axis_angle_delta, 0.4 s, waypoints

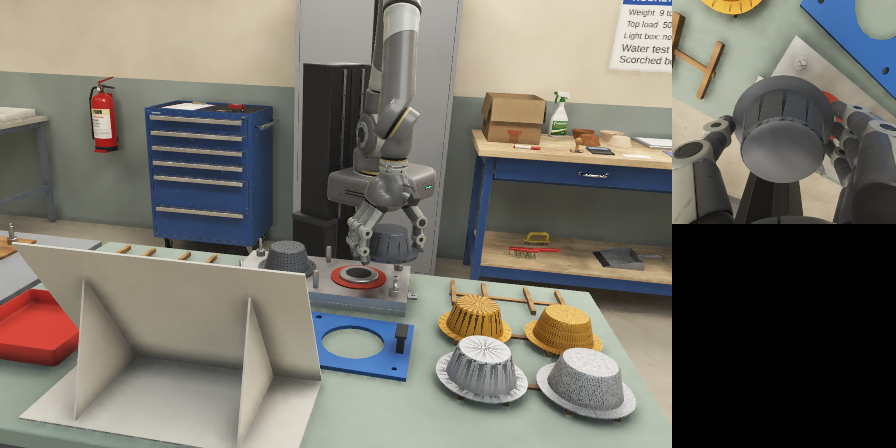R 252 -258 114, 1 1 -100, -53 -85 -1, 128, tips 0 -78 176, 30 68 179, 0 74 178, -30 68 179. Base. Camera 824 -1255 549, -55 77 -32, 80 60 4

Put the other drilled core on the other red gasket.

position: -4.8 -3.4 -2.7; rotation: -0.08 0.14 0.99 3.4; gripper: 11.4; thumb: 0.0 3.3 0.2; index: 0.0 -1.5 0.1; middle: 0.0 -2.2 0.1; ring: 0.0 -1.5 0.1
base: 0.0 0.0 0.0
